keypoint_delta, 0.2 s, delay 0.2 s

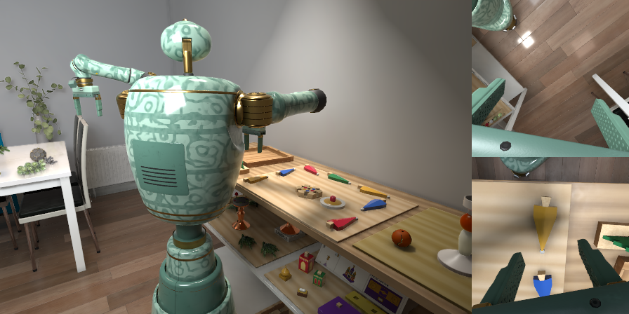R 81 345 1312, 0 100 0, -72 0 69, 68. L -670 173 1310, 0 100 0, -94 0 33, 110. Base. Camera 1372, 0 28 96, 100 0 0

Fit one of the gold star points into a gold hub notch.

R488597480477501484517499515 L500500500 B500500500
